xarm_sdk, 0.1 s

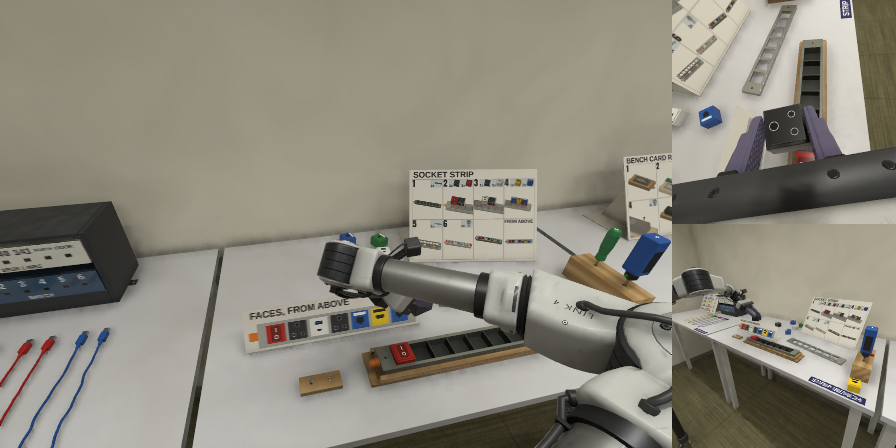R 666 -277 200, 20 -76 -62, -97 -25 0, 43. Base. Camera 258 -19 646, 83 -18 -53, -21 -98 0
arm.set_servo_cartesian([666.1, -276.8, 200.1, 179.9, -51.6, -75.4])
arm.set_gripper_position(331)
base.move(0.0, 0.0, 0.0)

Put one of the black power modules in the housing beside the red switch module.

arm.set_servo_cartesian([655.2, -290.6, 151.4, 179.9, -51.6, -83.7])
arm.set_gripper_position(254)
base.move(-0.1, -0.1, 0.0)
